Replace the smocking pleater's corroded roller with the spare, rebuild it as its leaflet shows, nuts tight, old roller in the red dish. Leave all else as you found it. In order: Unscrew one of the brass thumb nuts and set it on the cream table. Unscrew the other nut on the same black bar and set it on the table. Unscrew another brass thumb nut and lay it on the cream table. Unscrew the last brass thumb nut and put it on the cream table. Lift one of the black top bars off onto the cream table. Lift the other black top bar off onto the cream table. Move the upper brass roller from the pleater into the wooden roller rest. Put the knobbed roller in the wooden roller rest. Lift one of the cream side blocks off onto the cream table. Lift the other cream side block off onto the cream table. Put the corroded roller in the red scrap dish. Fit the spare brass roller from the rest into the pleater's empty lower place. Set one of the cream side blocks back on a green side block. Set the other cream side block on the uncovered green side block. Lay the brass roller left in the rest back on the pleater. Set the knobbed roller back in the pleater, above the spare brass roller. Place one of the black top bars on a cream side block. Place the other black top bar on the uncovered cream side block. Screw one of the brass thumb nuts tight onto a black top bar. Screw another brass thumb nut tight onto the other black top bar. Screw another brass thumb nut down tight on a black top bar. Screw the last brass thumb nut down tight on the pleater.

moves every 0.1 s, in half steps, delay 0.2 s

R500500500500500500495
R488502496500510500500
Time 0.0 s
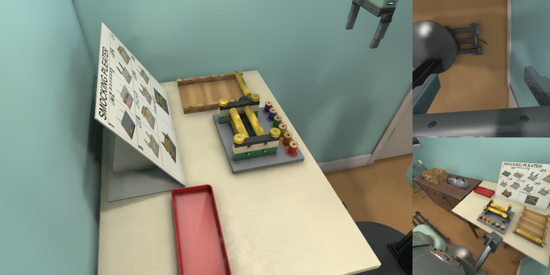C545 R611601449500600500478500597110e641510370

R471504490500528500488
R444508480500554500500
R420510471500578500486
R402512465500592500500
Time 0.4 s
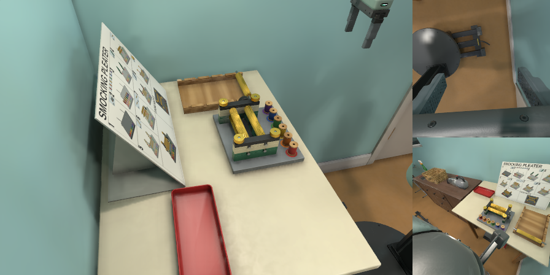C545 R604602446500600500500500600093e639510370

R396514462500600500487
R393516461500602500500
R393516461500604500487
R393514461501604502500
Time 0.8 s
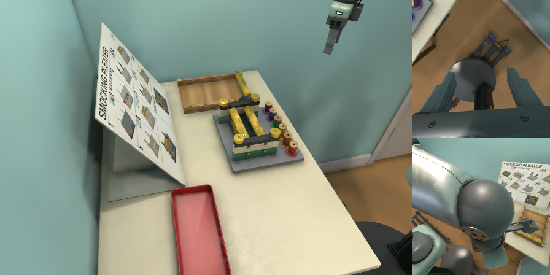C545 R579606437501600500574499567054e627514367

R393514461501604502487e422536470
R394514463499604503500e418542467
R393514461498602501495
R396514462500602500500
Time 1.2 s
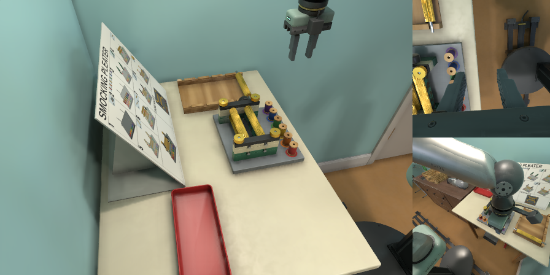C545 R555609429500600500600500495035e610522361

R393516461500604500500
R393516461501604502500
R394514463501604502500
R397514464501600502500
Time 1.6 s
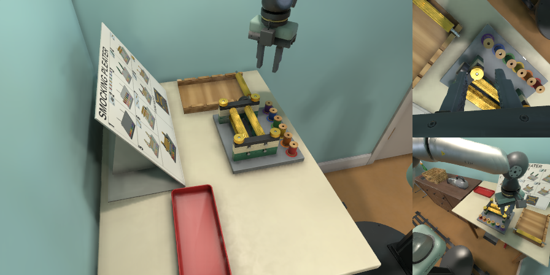C545 R532612420500600500567500426035e593534355

R402514465500594500500
R422512470498578501500
R447508481501554502500
R472502491501530502500
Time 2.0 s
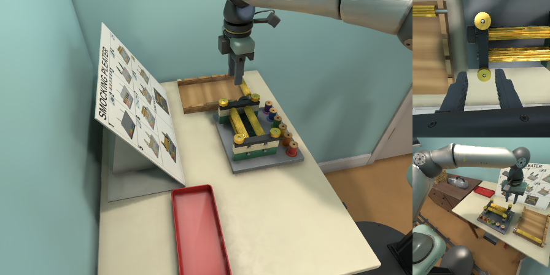C545 R512615413501600500509500400035e581549353

R489500497
hold
R500500500
R500502500500500500500
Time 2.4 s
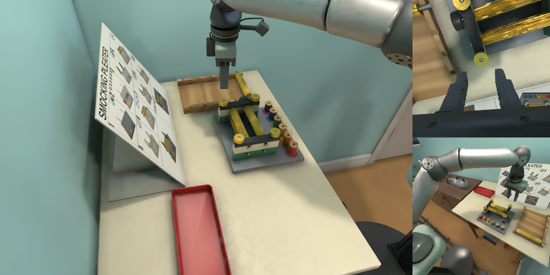C545 R510615412500600500501500400035e579552354

R500510500
R501526502
R502542499e491516489
R502554499
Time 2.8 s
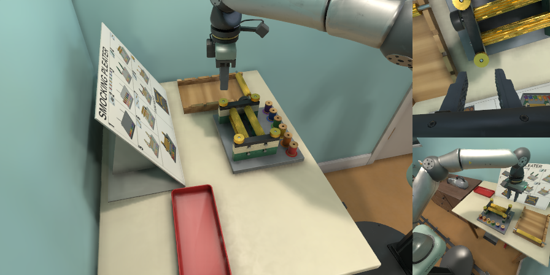C545 R510619413500600500501500400035e578553354

R502556499
R501550502
R500538500
R500526500500502500496
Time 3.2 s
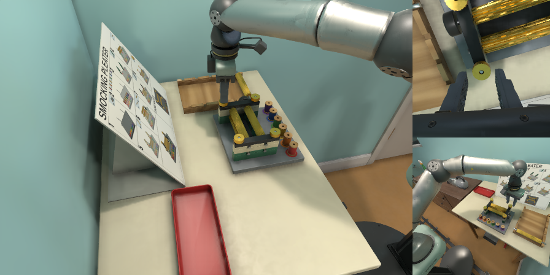C545 R510630413500600500501500400035e576557352

R502514499
R500506500500500500469
hold
hold
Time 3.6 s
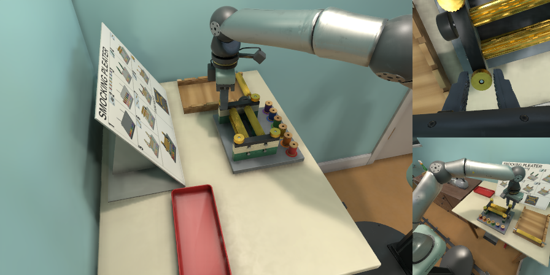C545 R511633412500600500500500400024e575558352

hold
R498500501501450502500
R498500501501400502500
R498500501500382500500e510482517
R500500500500382500500
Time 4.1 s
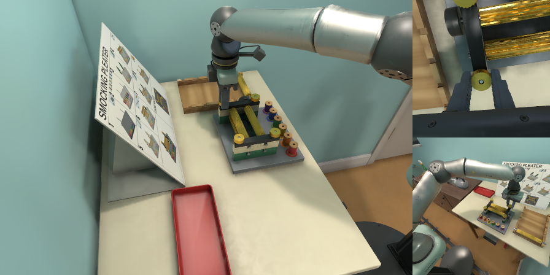C545 R511633412500600500546500411024e577556353

R500500500500382500500
R500500500498382501500
R500500500498382501500e510484520
R500500500500382500500
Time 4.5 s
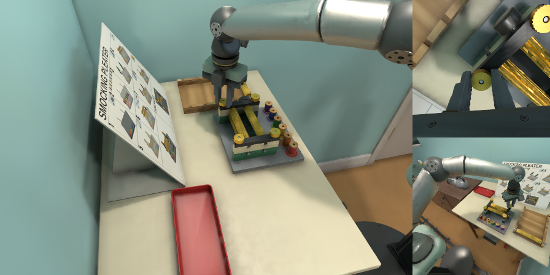C545 R510633413500600500598500481024e579552358

R500500500500382500500
R500500500500382500500
R502500499500382500500
R502500499500382500500
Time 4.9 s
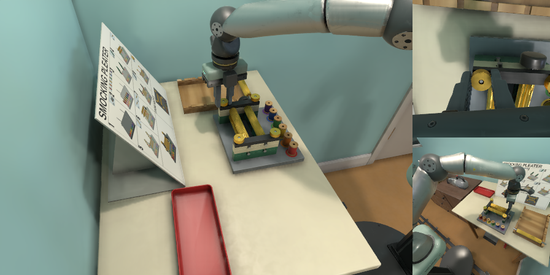C545 R510633413500600500583500556024e582548363

R502500499499382498500
R502500499499382498500
R502500499500382500500e511492522
R503500501500382500500
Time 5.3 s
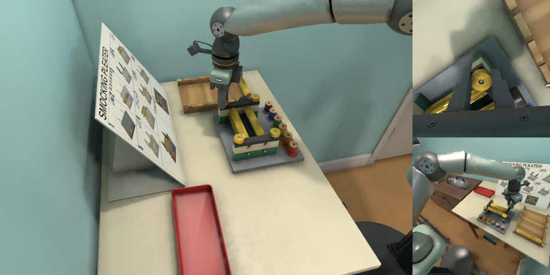C545 R510633412500600500508500600024e584546369

R503500501500382500500
R501500502500382500500
R501500502500382500500
R501500502500382500500
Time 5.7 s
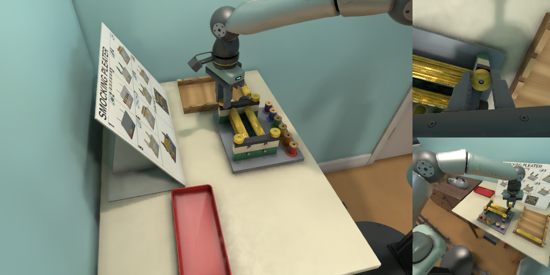C545 R510633412500600500419500559024e587544374

R501500502500382500500
R501500502500382500500
R501500502500382500500e508500521
R501498502500382500500
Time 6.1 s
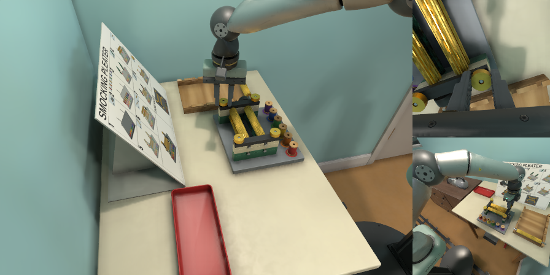C545 R510633412500600500401500485024e590543381

R499498503500384500500
R499500503500390500500
R498498501500432500500
R498498501501476502500
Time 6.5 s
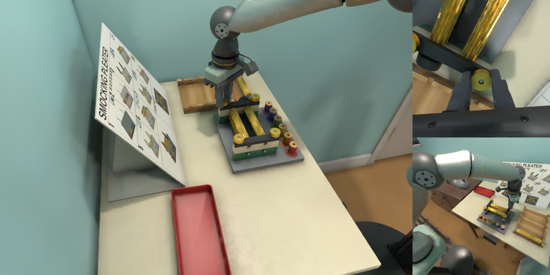C545 R511633412500600500448500415024e591544386

hold
hold
R498500501500552500511
R498500501500602500500
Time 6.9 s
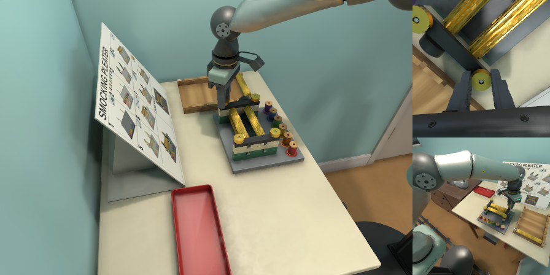C545 R511633412500600500458500409024e592544387

R500500500500618500500
R502500499500618500500
R500502500500618500500
R499502498500618500500
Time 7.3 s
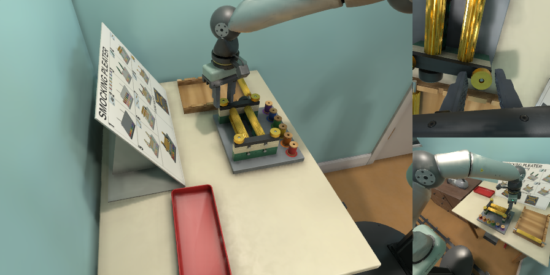C545 R511633413500600500405500469035e590543382

R500500500500618500500
R500500500500618500500
R500500500500618500500
R500500500499618498500
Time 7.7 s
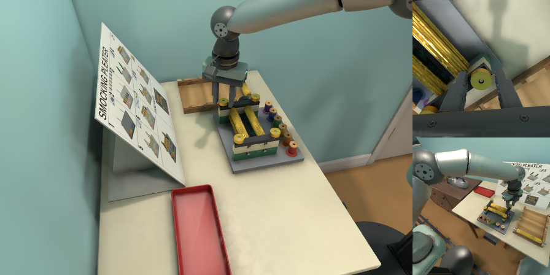C545 R510633412499600500424500565035e588544376

R500500500499616498500
R500500500500616500500
R500500500500618500500
R500500500500618500500
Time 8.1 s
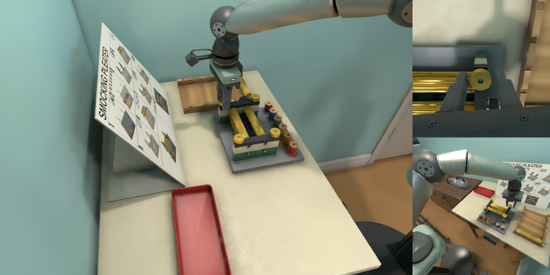C545 R510633412500600500491500600035e585545371

R499500498500618500500
R502500499500618500500e486512469
R501502502500618500500
R500502500500618500500
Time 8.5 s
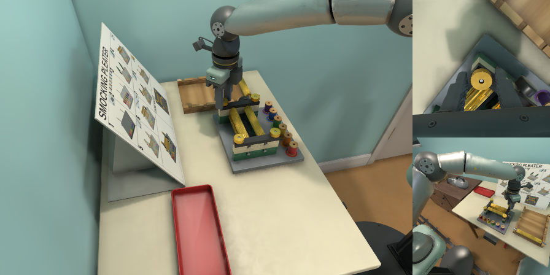C545 R511633412500600500580500560035e583547365

R500498500500618500500
R500500500500618500500
R498500501500618500500
R500500500500618500500
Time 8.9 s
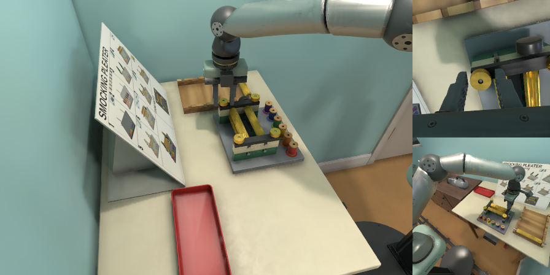C545 R510633412500600500597500475035e580550359

R500502500500618500500e486522476
R500500500500600500465
R499500498500518500500
R500500500500430500500
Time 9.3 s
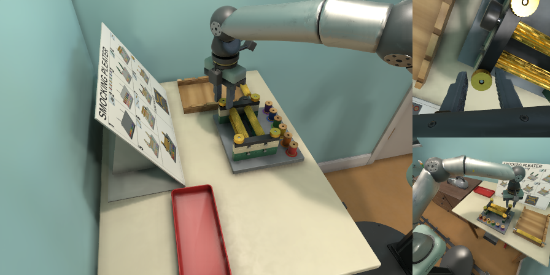C545 R510633412500600500555500416035e577555355

R501500502500390500500
R501500502500382500500
R500500500500382500500e511484519
R500500500500382500500
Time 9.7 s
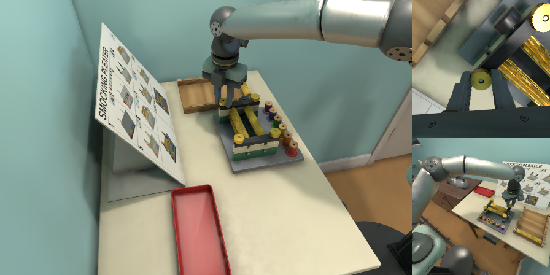C545 R510633412500600500598500481025e580551359

R500500500500382500500
R500500500500382500500
R500500500500382500500
R500500500500382500500
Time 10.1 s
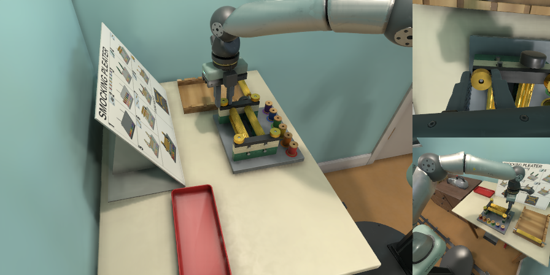C545 R510633412500600500576500565025e582548364

R500500500500382500500e509492523
R500500500500382500500
R500500500500382500500
R500500500500382500500
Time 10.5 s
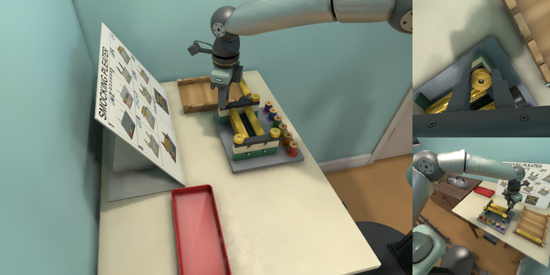C545 R510633412500600500497500600025e585545369

R500498500500382500500
R500498500500382500500
R500498500500382500500
R500498500500382500500
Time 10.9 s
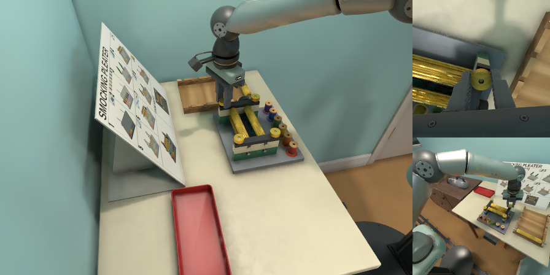C545 R510633412500600500427500568025e588544375

R500498500500382500500e508498521
R500498500500382500500
R500498500500382500500
R500498500500382500500
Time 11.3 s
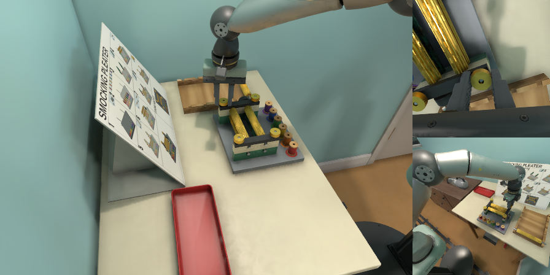C545 R510633412500600500403500474025e590543381

R500498500500382500500
R500498500500390500500
R500498500500432500500
R500498500500476500500
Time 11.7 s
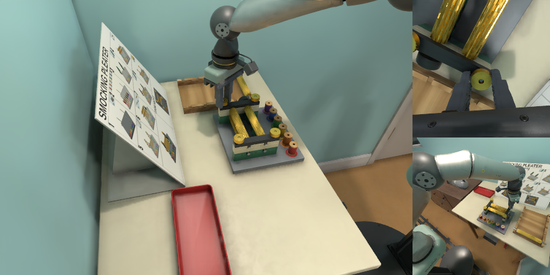C545 R510633412500600500453500412025e592544387

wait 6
R500496500
hold
hold
R500498500500550500510
R500498500500600500500
